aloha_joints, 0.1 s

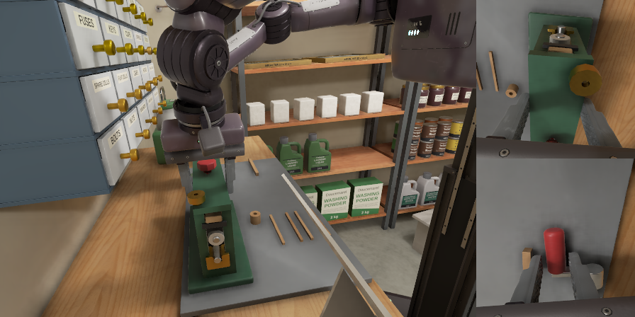R joints 87 17 -124 50 -65 19 30, 597 -228 33, -6 -5 -100, 99 14 -7, 29. L joints 97 25 -108 69 -67 21 48, 595 106 166, 0 -25 -97, 100 0 0, 55. Torso joints 844. Base. Camera 596 495 371, -12 -92 -38, -99 16 -7
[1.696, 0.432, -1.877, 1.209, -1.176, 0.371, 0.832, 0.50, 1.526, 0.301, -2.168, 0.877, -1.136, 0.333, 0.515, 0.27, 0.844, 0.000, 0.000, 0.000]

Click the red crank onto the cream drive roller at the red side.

[1.696, 0.426, -1.879, 1.200, -1.175, 0.375, 0.827, 0.41, 1.524, 0.294, -2.171, 0.866, -1.137, 0.339, 0.512, 0.00, 0.844, 0.000, 0.000, 0.000]
